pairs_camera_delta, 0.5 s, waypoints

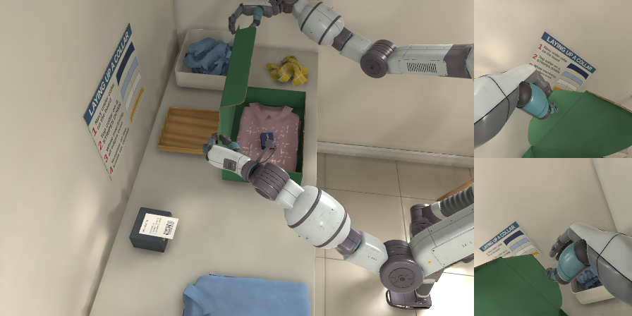R 11 -514 1630, -45 87 -19, -89 -42 15, 30, tips 21 33 153, 29 83 154, 6 83 154. L -57 -61 1279, -17 -50 85, 98 -2 18, 0, tips 22 -48 153, 29 -66 155, 6 -66 154. Base. Camera 1290, 0 -60 -80

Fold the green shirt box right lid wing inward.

R: position x=-3 y=+27 z=-23 grip=-4 thumb thumb_x=+0 thumb_y=+1 thumb_z=+0 index index_x=+0 index_y=-2 index_z=+0 middle middle_x=+0 middle_y=-1 middle_z=-1 | L: position x=-1 y=+2 z=+2 rotation rx=-0.1 ry=+0.0 rz=-0.1 thumb thumb_x=-1 thumb_y=-18 thumb_z=-6 index index_x=+0 index_y=+12 index_z=-5 middle middle_x=+0 middle_y=+5 middle_z=-3 | base forward=+0 left=+0 turn_left=+0.0
